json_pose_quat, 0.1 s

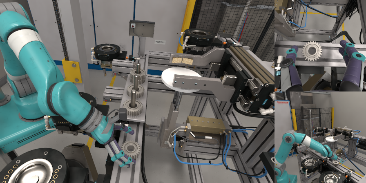R 211 -490 62, 52 -49 -70, -65 -76 5, 91, tips 0 -57 124, 10 48 124, -10 48 124. Camera 28 -703 471, 54 59 -60, 76 -64 6
{"arm": {"position": [0.211, -0.490, 0.062], "rotation": [0.156, 0.866, -0.313, 0.358], "gripper": 0.091, "thumb": [0.000, -0.057, 0.124], "index": [0.010, 0.048, 0.124], "middle": [-0.010, 0.048, 0.124]}}

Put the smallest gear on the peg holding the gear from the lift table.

{"arm": {"position": [0.218, -0.469, 0.065], "rotation": [0.152, 0.851, -0.350, 0.360], "gripper": 0.082, "thumb": [0.000, -0.049, 0.122], "index": [0.010, 0.046, 0.124], "middle": [-0.010, 0.045, 0.123]}}
